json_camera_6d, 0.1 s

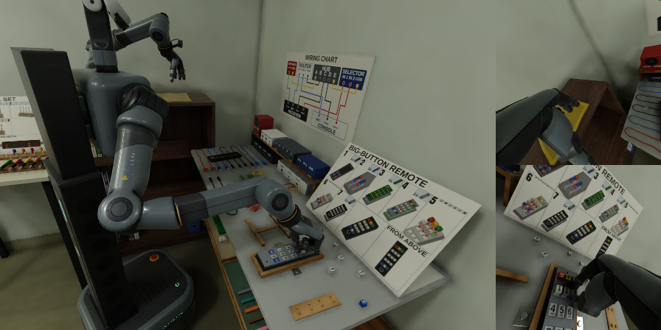R 162 243 680, -3 89 45, 100 0 6, 1, tips 16 33 124, 25 58 125, 6 44 73, -13 40 65. L -350 -430 1153, -6 90 44, -15 43 -89, 96, tips 17 13 122, 29 -106 123, 6 -107 125, -18 -107 121. Camera 555, 6 -90 -44
{"right": {"position": [0.162, 0.243, 0.680], "rotation": [-0.051, -0.452, 0.890, 0.998, 0.003, 0.058], "gripper": 0.001, "thumb": [0.016, 0.033, 0.124], "index": [0.025, 0.058, 0.125], "middle": [0.006, 0.044, 0.073], "ring": [-0.013, 0.040, 0.065]}, "left": {"position": [-0.350, -0.430, 1.153], "rotation": [0.987, 0.120, -0.106, -0.148, 0.428, -0.892], "gripper": 0.096, "thumb": [0.017, 0.013, 0.122], "index": [0.029, -0.106, 0.123], "middle": [0.006, -0.107, 0.125], "ring": [-0.018, -0.107, 0.121]}}

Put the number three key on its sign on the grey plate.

{"right": {"position": [0.163, 0.244, 0.681], "rotation": [-0.060, -0.452, 0.890, 0.998, -0.001, 0.066], "gripper": 0.000, "thumb": [0.017, 0.036, 0.123], "index": [0.025, 0.055, 0.124], "middle": [0.006, 0.044, 0.073], "ring": [-0.013, 0.040, 0.065]}, "left": {"position": [-0.350, -0.430, 1.153], "rotation": [0.987, 0.120, -0.106, -0.148, 0.428, -0.892], "gripper": 0.096, "thumb": [0.017, 0.013, 0.122], "index": [0.029, -0.106, 0.123], "middle": [0.006, -0.107, 0.125], "ring": [-0.018, -0.107, 0.121]}}
